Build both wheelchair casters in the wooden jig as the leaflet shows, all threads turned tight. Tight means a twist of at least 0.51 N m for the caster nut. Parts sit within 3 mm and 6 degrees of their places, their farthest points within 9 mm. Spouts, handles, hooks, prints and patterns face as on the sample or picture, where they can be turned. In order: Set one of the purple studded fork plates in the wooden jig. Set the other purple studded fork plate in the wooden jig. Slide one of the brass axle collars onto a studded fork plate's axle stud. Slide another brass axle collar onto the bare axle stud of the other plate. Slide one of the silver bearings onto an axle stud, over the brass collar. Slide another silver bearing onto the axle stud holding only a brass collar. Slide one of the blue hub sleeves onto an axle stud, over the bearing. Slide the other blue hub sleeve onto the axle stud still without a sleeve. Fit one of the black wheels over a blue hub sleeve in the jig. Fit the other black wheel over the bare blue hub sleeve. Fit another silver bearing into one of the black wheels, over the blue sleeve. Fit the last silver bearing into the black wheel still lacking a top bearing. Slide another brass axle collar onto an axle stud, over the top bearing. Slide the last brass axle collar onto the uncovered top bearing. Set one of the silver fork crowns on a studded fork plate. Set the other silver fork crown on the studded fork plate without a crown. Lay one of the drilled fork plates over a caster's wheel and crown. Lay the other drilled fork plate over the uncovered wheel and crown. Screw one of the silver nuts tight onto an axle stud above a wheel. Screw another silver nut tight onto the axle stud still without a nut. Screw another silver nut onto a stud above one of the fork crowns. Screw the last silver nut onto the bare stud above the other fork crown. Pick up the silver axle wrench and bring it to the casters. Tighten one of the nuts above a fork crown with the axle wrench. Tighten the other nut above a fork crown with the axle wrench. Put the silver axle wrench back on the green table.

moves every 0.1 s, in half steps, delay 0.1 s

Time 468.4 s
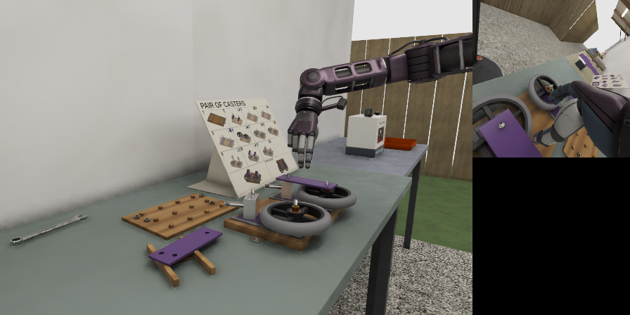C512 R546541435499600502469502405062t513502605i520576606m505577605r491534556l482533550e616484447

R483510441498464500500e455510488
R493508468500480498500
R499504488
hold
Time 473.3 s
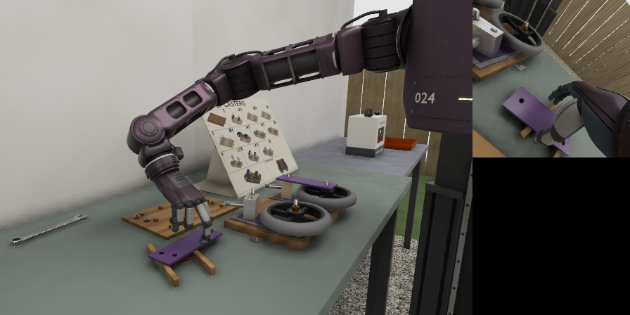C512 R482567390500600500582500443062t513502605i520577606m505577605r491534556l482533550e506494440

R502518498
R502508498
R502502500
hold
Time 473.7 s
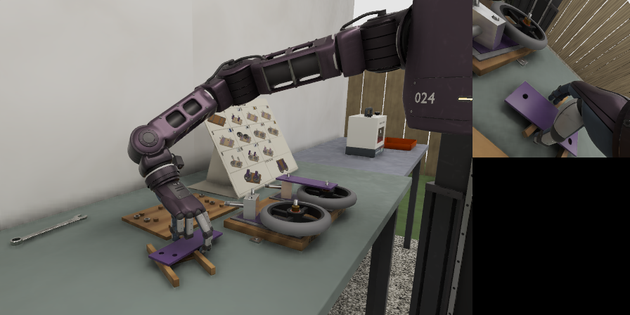C512 R482571390500600500582500443062t513502605i520577606m506577605r491534556l482533550e506496438

R502500500
Rm499499500
Rt500504500i500496500m500495500
hold
Rt500504500i500496500m500495500
Rt500504500i500496500m500495500
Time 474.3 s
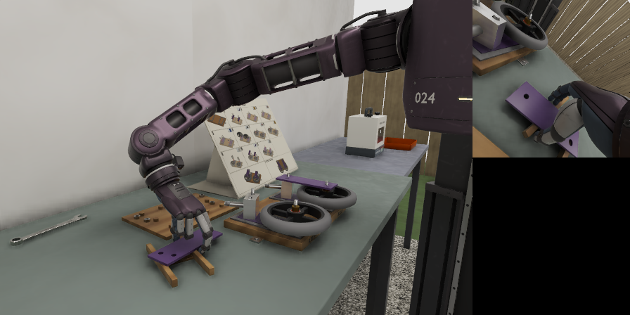C512 R482571390500600500582500443056t513505605i520574606m506574605r491534556l482533550e506497438

Rt500504500i500496500m500495500
Rt500504500i500496500m500495500
Rt500499500i500495500m500495500
Ri499500500m500495500
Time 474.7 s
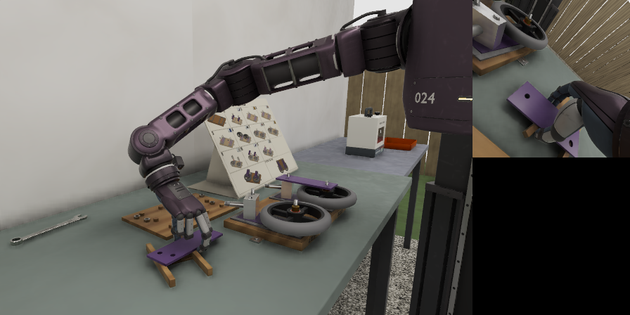C512 R482571390500600500582500443049t513508605i520570606m506570605r491534556l482533550e506496438

Rt500501500i499500500m499499500
Rt501512499i499497499m499498499r500500499
Rt501521498i500491499m499494498r500500497l501500498
Rt501525496i500489498m500490497
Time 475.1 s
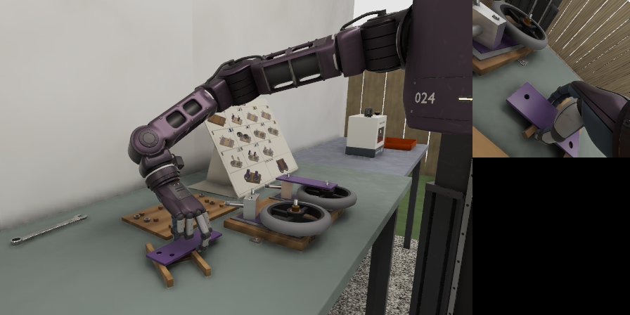C512 R482571390500600500582500443048t513507605i519569605m505568605r491534556l482533550e506496438

Rt501522497i499488499m500489498
Rt502523496i499486499m500487498r500500498l501500498
Rr500500498
Ri499487498r500500498l500500498
hold
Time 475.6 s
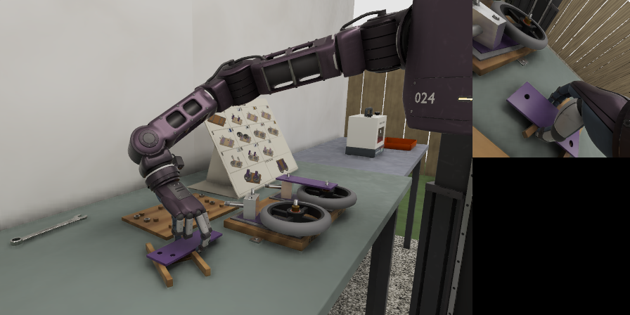C512 R482571390500600500582500443045t513509605i520567606m505567605r492534552l483533547e506496438

Rt502524496r500500498l500500498
hold
R502498500
R502494500i499488498m500489497r500501498l500501499
R502488500
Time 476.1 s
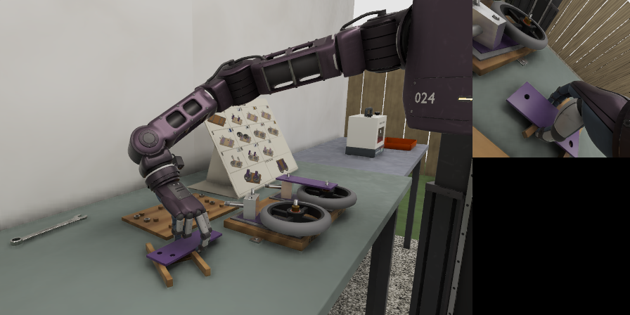C512 R482571390500600500582500443045t513509605i520567605m505567606r492534550l482533545e506496438

R502484498
R502480498
R504480498r500501499l500501499
R502480500
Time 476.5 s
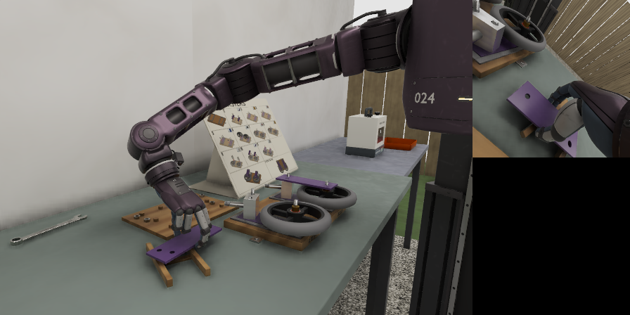C512 R482568390500600500582500443045t513509605i520567605m506567606r492535548l482534544e506495440

R502484500
hold
R502496498
hold
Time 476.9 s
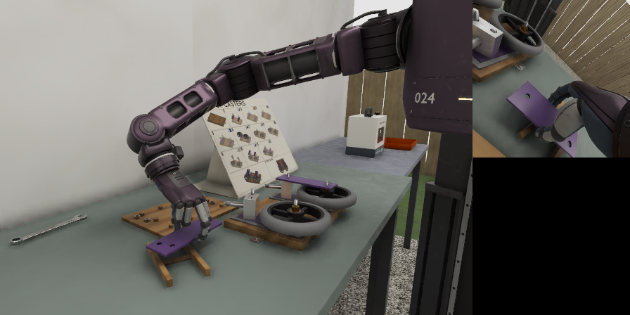C512 R482566390500600500582500443045t513509605i520567605m506567606r492535548l482535543e506494440

hold
R504490500
R504480500502502500500e498484504
R504462496502504500500e501474512
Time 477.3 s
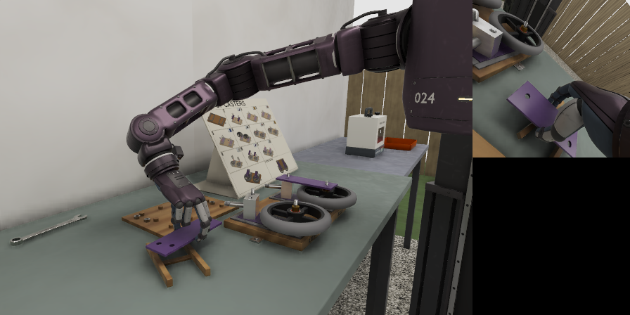C512 R482565390500600500582500443045t513509605i520567605m506567606r492535548l482535543e506494441

R505444491500506502500e502470518
R509426489500510500500e506466526
R511418485500516500500e506462526
R514426479500522500500
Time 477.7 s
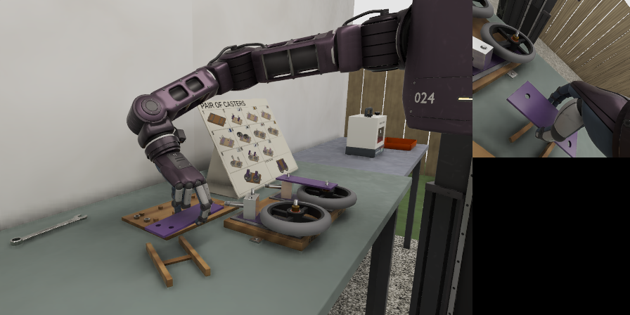C512 R483555389500600500579500439045t513509605i520567605m506567606r492535548l482535543e506488444

R517440470500530500500
R523464462500540500500
R526484453500546500500
R526498457498544500500
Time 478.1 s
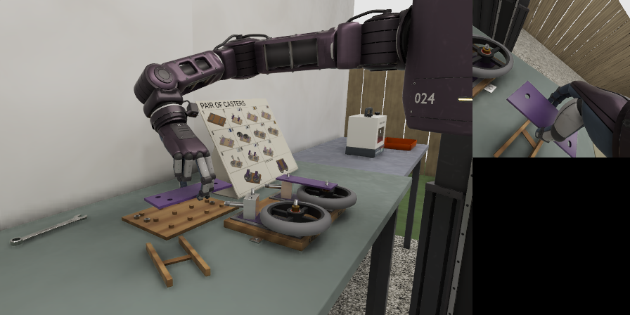C512 R486543383500600501565501424045t513509605i520567605m506567606r492535548l482535543e508482449

R521504464498536500500
R514504479500522500500
hold
R502500498500502500500
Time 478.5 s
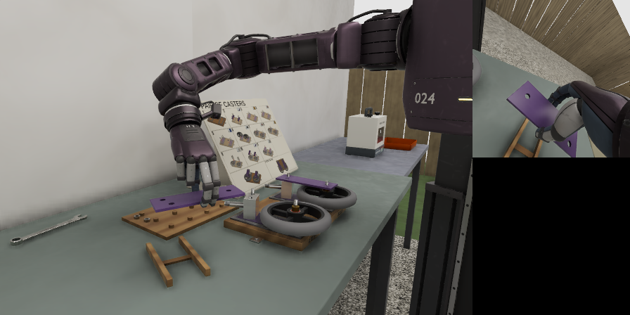C512 R490543376500600501544501410045t513509605i520567605m506567606r492535548l482535543e509482451

hold
R502498500
hold
hold
R504498500
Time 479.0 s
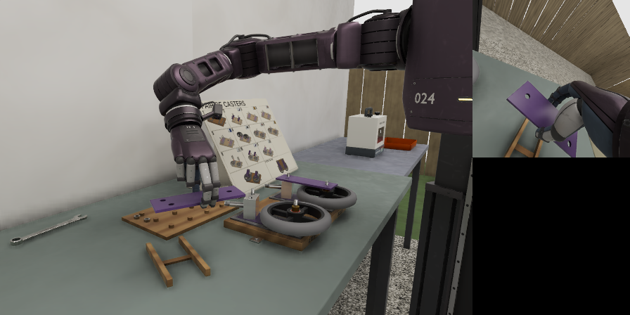C512 R490543376500600501543501410045t513509605i520567605m506567606r492535548l482535543e509482451

hold
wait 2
B499501496
B497503486
B494506472
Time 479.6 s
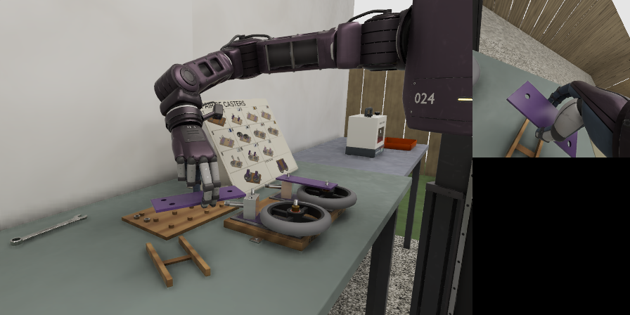C512 R490544378500600501541501409045t513509605i520567605m506567606r492535548l482535543e511482452

B490509458
B488511447
R506496499 B486513438
B485515431
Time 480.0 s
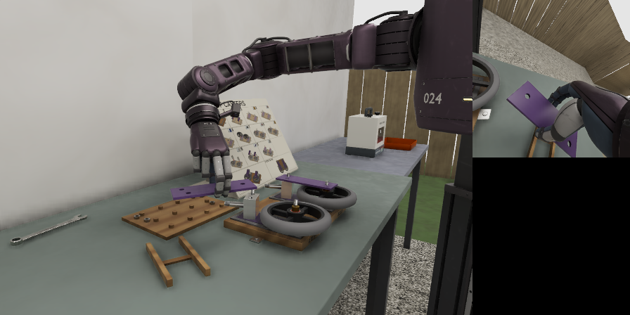C512 R498543394500600501527501404045t513509605i520567605m506567606r492535548l482535543e530482464

B484516429
B484516430
B485515434
B487513440
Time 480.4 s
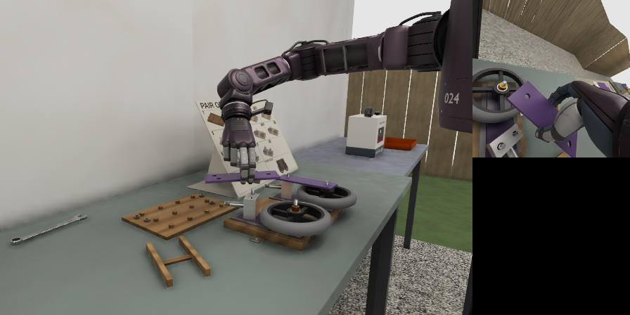C512 R511543412500600501508501400045t513509605i520567605m506567606r492535548l482535543e551482474

B489510451
B492508462
B495505476
B498502490
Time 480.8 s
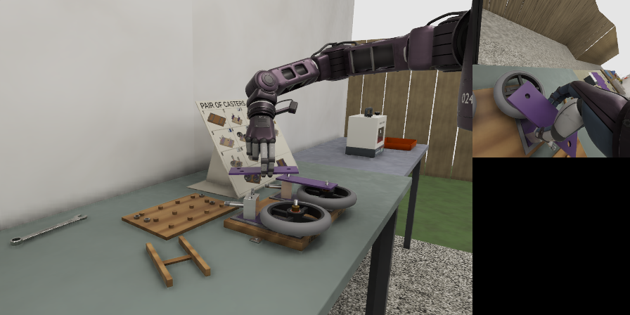C512 R522543423500600501494501400045t513509605i520567605m506567605r492535548l482535543e573482479

hold
hold
R500498498
hold
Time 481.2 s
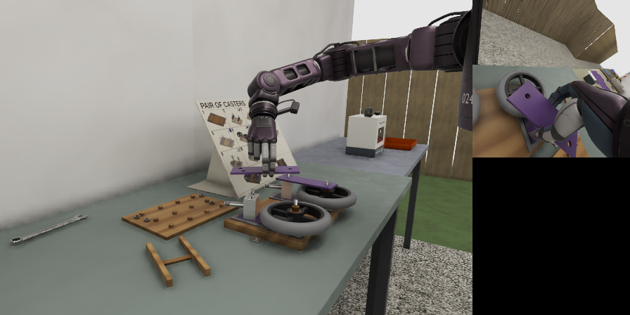C512 R522543424500600501493501400045t513509605i520567605m506567605r492535548l482535543e575482480

hold
R501500492500506500500
R503504484500516500500
R501508472500528500500
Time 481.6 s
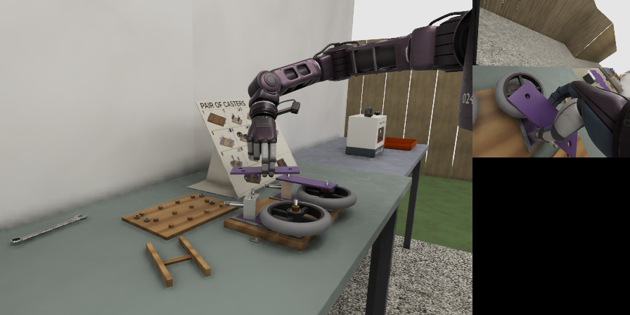C512 R522544423500600500490500400045t513509605i520567605m506567605r492535548l482535543e575482480

R501510464500540500500
R502512456500548502500
R502514452500550502500
R502510456498544500500
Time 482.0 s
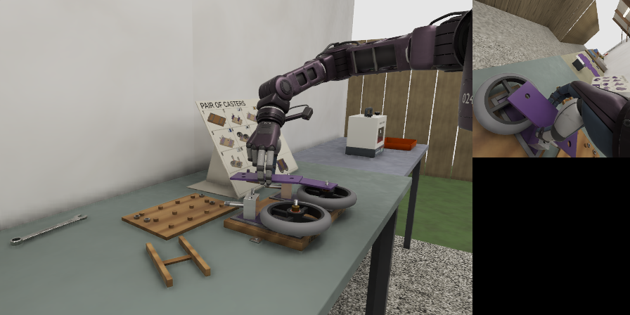C512 R522546416500600501462501408045t513509605i520567605m506567605r492535548l482535543e575482480

R503508466498536500500
R502504480500522500500e491496495
Re496492498
hold
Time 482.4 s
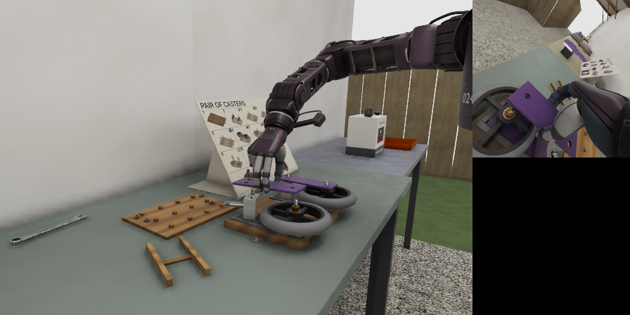C512 R522548410500600500443500418045t513509605i520567605m506567605r492535548l482535543e572481478

hold
hold
R506506503500500504500
R511512509501498506500
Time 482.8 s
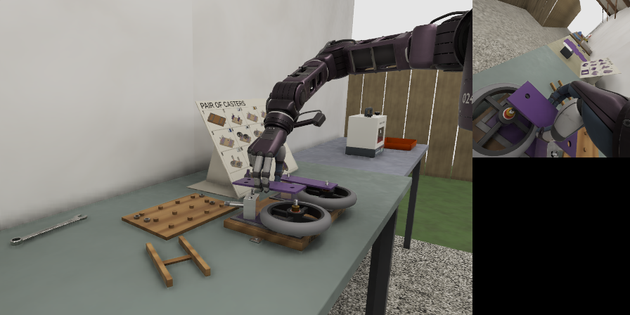C512 R522548410500600500443500418045t513509605i520567605m506567605r492535548l482535543e572480478

R515518513501498506500
R515518515503498506500
R511518509502498504500
R506512501
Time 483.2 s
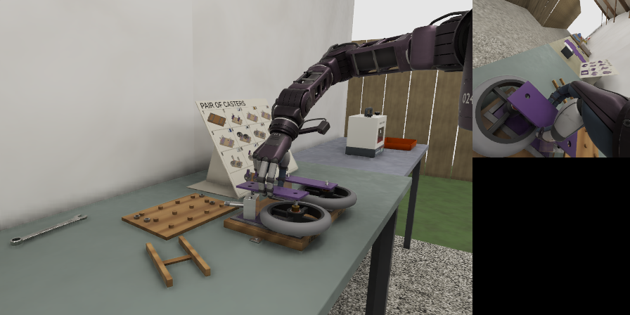C512 R524552413496600501444499417045t513509605i520567605m506567605r492535548l482535543e576482480

R500508498
hold
R500502498
R502500496
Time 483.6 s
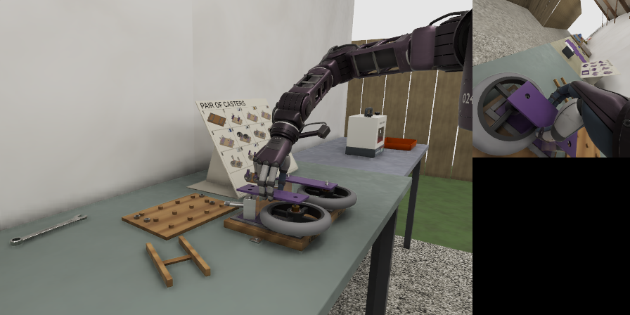C512 R524554413495600501445498417045t513509605i520567605m506567605r492535548l482535543e576483480

hold
R504500496
R504500498
R504500500
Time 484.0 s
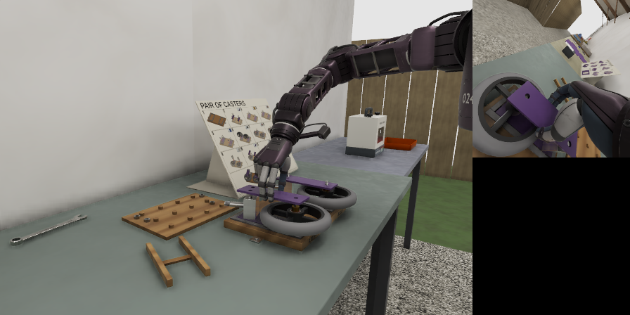C512 R525554413495600501445499417045t513509605i520567605m506567605r492535548l482535543e576484480

R502498502
R500500502
R498500500
R498500496
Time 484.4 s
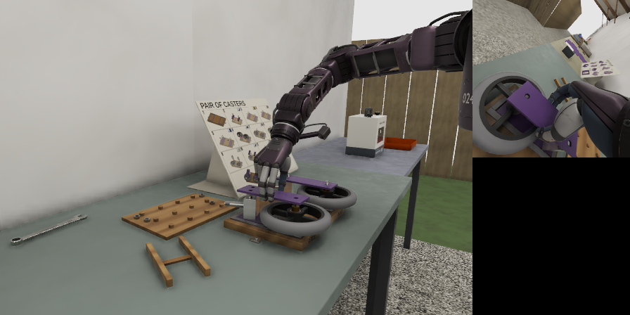C512 R525554413495600501445498416045t513509605i520567605m506567605r492535548l482535543e576484480

R500500496
R502500496
hold
hold
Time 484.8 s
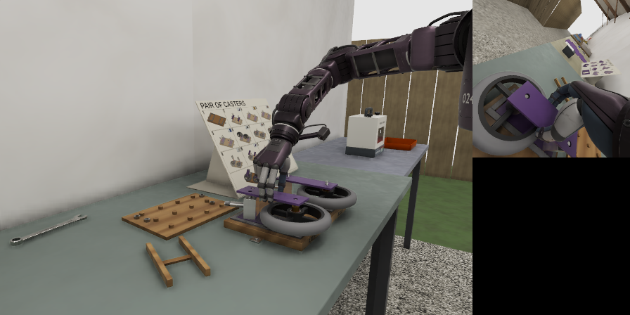C512 R524555413495600501445499417045t513509605i520567605m506567605r492535548l482535543e576484480

R502500498
hold
hold
hold
hold
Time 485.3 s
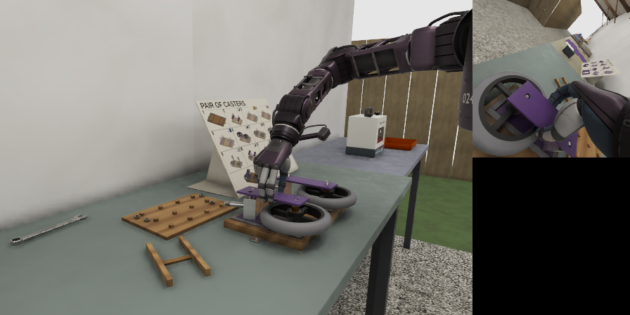C512 R525555413495600501445499417045t513509605i520567605m506567605r492535548l482535543e576484480

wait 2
R500502498
R500506498
R500508498
R500508498
hold
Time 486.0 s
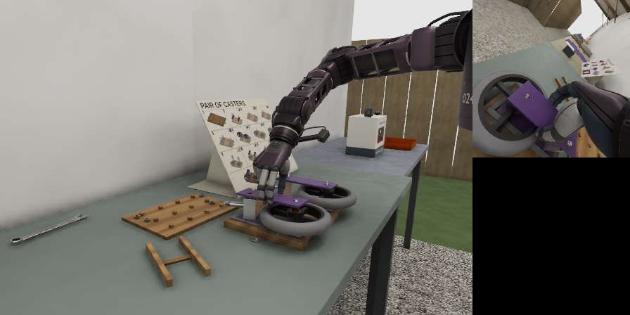C512 R524556413495600501445499417045t513509605i520567605m506567605r492535548l482535543e576485480

R500500496
R502500496
R504500496
R506500497
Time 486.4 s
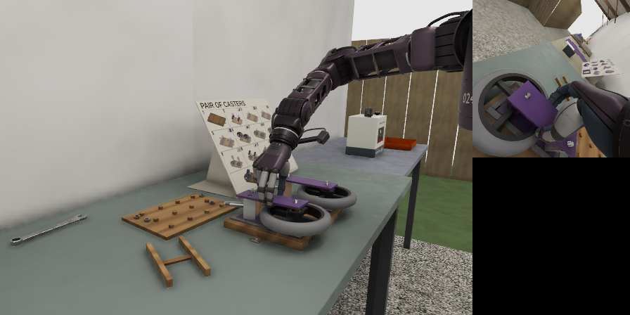C512 R524557413495600501445499417045t513509605i520567605m506567605r492535548l482535543e575485479

R504500500
R502500502t503525495r500501499
R500498502
R498498500
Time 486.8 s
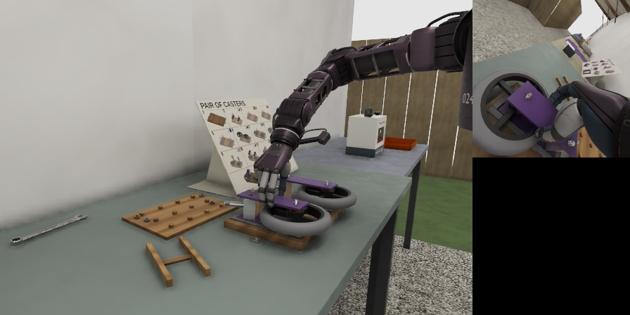C512 R525557413495600501445498417045t513509605i520567605m506567605r492536547l482535543e576485480

R498500498
R500500496
R502500496
hold
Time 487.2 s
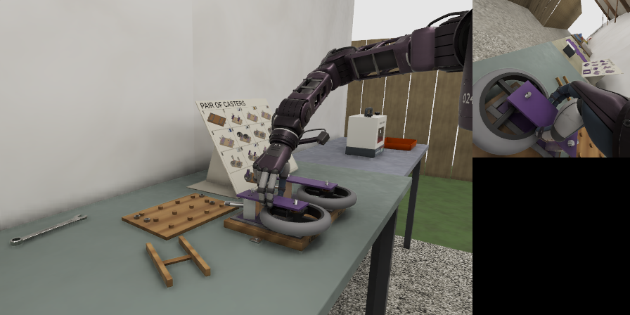C512 R524557413495600501445499417045t514509605i520567605m506567605r492536547l482535543e575485479

hold
hold
Rt501512499i499494500m500494499
Rt500501500i500500501m500499500
Rt500498500i500502500m500502500
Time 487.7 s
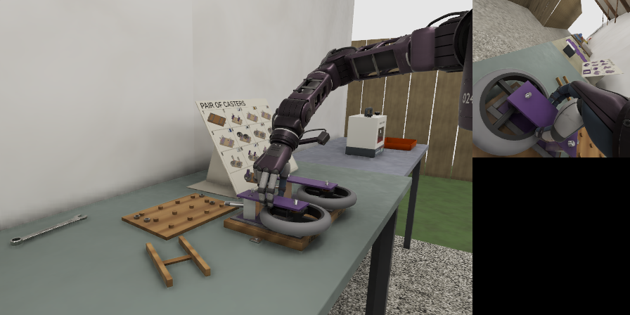C512 R524557413495600501445499416046t514509605i520568605m506567606r492536547l482535543e575485479

Rt500496500i500504500m500504500
Rt500493500i500508500m500509500r500500501l500500501
Ri500507500r500497503l501498502
Rt499497500m499505500r500499504l500498504
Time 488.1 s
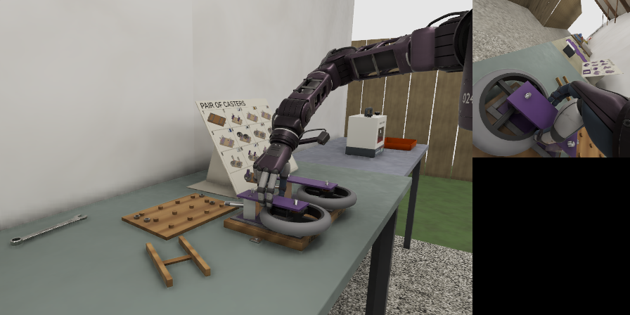C512 R524557413495600501445498417058t514503605i520574606m506573606r492536547l482535543e575485479

Rt499500500r500498504l500499503
Rt499502500r500499505l500500502
R502498498i500499500r500499504l500501503
R502494498t500501500r500500503
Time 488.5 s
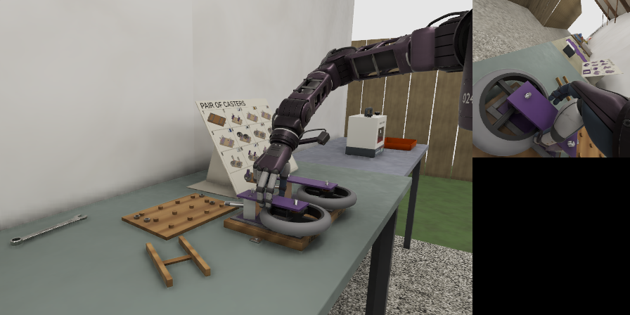C512 R524557413495600501445499417062t513502605i520576606m505576606r492533553l482533547e575485479

R502490498l501499503
R500488498
R500488498r500500501
R502490498
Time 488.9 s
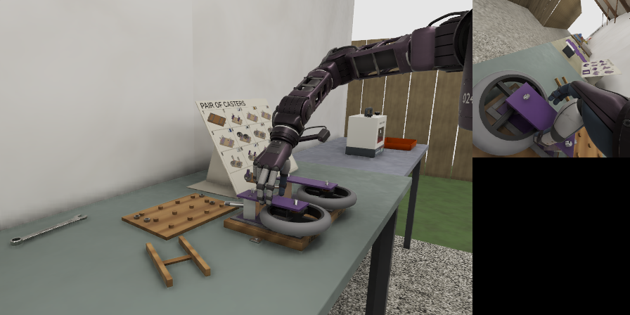C512 R524555413495600501445499417061t513503605i520576606m505576606r492534555l482533550e576485480

hold
hold
R500500498
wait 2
R502496498
R502490498
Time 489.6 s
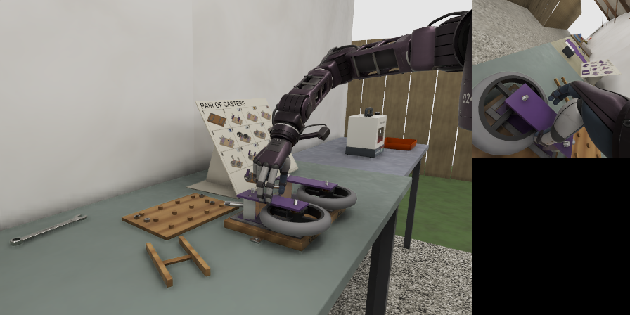C512 R525554413495600501445499417061t513503605i520576606m505576606r492534556l483532550e576484480

R500482498
R500476498
R502472498
R502474498
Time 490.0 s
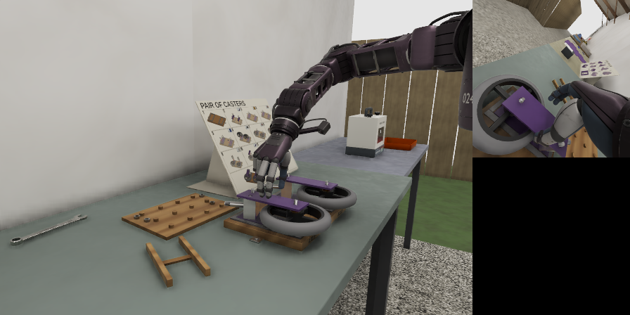C512 R524551413495600501445498417061t513503605i520576606m505576606r492534556l483532550e577483480

R502484498
hold
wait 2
Ri500501500m500499499
Rt500497500i498504500m499487496
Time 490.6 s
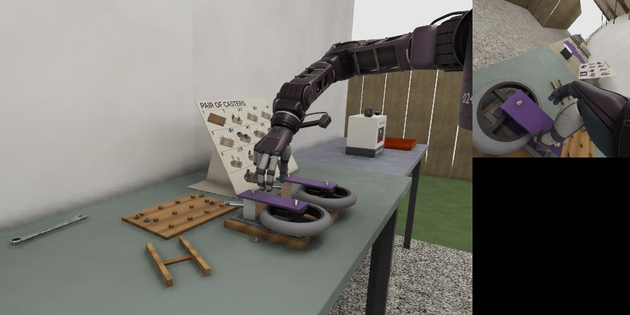C512 R525548413495600501445498417061t513503605i520576606m505576606r492534556l483532550e577481481

Rt500492500i496509500m499471484
Rt500489499i494511499m500466469
Rt500490499i494509498m501474462
hold
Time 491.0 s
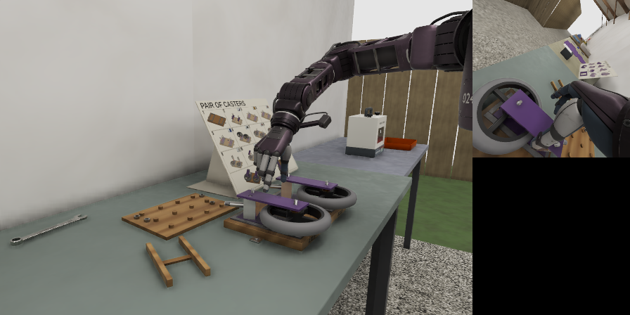C512 R525548413495600501445499417059t512492604i514587605m505540576r492534556l483532550e577481481

hold
Ri500501500m500499496
hold
R494502503t500508500i500491501
R485506511500504500500t500513496i500488496
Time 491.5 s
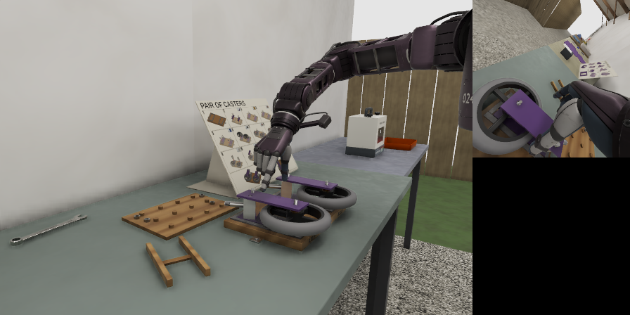C512 R525548413495600501445499417060t513490603i513589604m505537563r492534556l483532550e577481481

R470512529500508500500t500515489i500488493
R454520546500510498500t500513487i500488486
R441528560500512498500t501511490i501490490e487502493
R432532568500516498500t501511495i501490494
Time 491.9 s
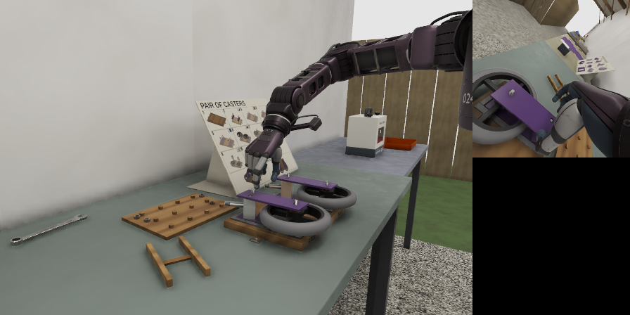C512 R517552421497600501440499420033t513508593i513570595m505537562r492534556l483532550e576482480

R426530571500516498500t501510499i501490499
R428530571498516498500t500505500i500495500
R428532571498516500500i500495500
R430532571500516500500i501496500
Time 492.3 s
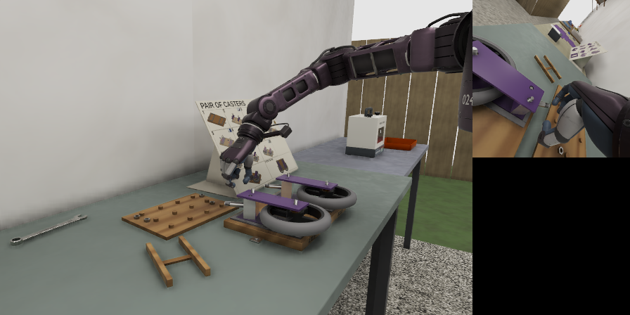C512 R504557434498600500433499426018t514518591i514561592m505537562r492534556l483532550e573485478

R435530564500516498500
R447524553500512498500t500503500i500498500
R463516535502508500500t500501499i500498499
R483506516t501505498i501495498m500500499r500500499l500501499
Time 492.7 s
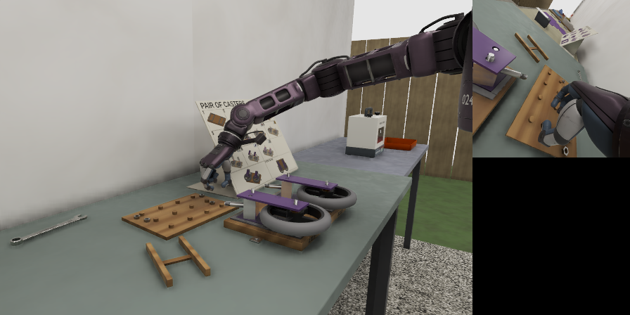C512 R491564447500600499425499433016t513518591i515557592m505537562r492534556l483532550e567493472

Rt500501499i500498499m500500499l500501500
Rt501505499i501496499m500500498r500500498l500500499
Rt500500501i499503501m500500501r500500501l500500501
R502500498
